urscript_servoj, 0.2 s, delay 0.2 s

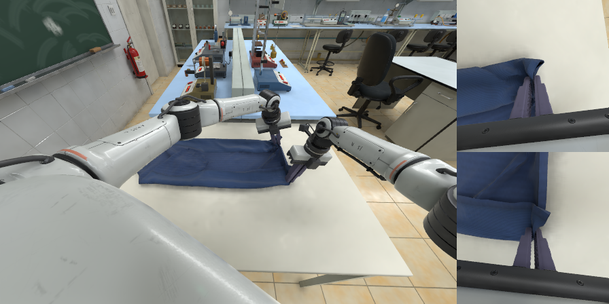R joints 83 -6 -107 33 -71 74 1, 570 17 815, -8 14 -99, 58 -80 -16, 7. L joints 77 15 -82 43 -101 59 55, 713 131 850, 36 -21 -91, 40 -85 35, 7. Torso joints 364. Base. Head 32 46. Camera 138 42 1334, 59 37 -72, 53 -85 0
servoj([1.4432, -0.1074, -1.8656, 0.5803, -1.2338, 1.2844, 0.0157]) # right
rq_move(241) # right
servoj([1.3396, 0.2681, -1.4265, 0.7537, -1.7647, 1.0365, 0.9610]) # left
rq_move(240) # left
set_torso([0.364])
set_base([0.000, 0.000, 0.0000])
set_head([0.5577, 0.8012])

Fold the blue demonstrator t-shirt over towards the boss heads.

servoj([1.4387, -0.1084, -1.8636, 0.5799, -1.2309, 1.2849, 0.0173]) # right
servoj([1.3396, 0.2670, -1.4260, 0.7508, -1.7639, 1.0364, 0.9590]) # left
rq_move(239) # left
set_base([0.000, 0.000, -0.0002])
